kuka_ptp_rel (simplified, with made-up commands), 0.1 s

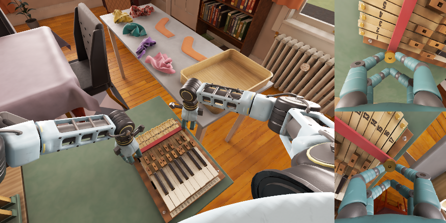R joints 42 49 -63 87 59 -82 76, 462 -302 83, -6 -6 -100, 74 -67 0, 18, tips 18 -17 130, 19 17 130, -19 5 126, -19 -5 126. L joints 81 3 -120 76 -90 62 -78, 426 -4 85, -4 7 -100, -89 -46 0, 18, tips 20 16 130, 19 -18 131, -19 -5 127, -19 5 127. Torso joints 836. Base. Camera 123 -35 729, 56 -25 -79, -41 -91 0

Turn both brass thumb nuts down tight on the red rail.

R: PTP_REL {A1 0.03, A2 -0.08, A3 -0.01, A4 -0.09, A5 -0.02, A6 -0.03, A7 -0.01}
R: GRIP(1.3)
L: PTP_REL {A1 -0.03, A2 0.03, A3 0.01, A4 -0.06, A5 0.02, A6 -0.01, A7 -0.09}
L: GRIP(2.9)
L: SET_thumb({thumb_x -0.6, thumb_y 1.2, thumb_z 1.2})
L: SET_index({index_x 1.0, index_y -0.9, index_z 1.9})
L: SET_middle({middle_x 0.0, middle_y 0.0, middle_z 1.1})
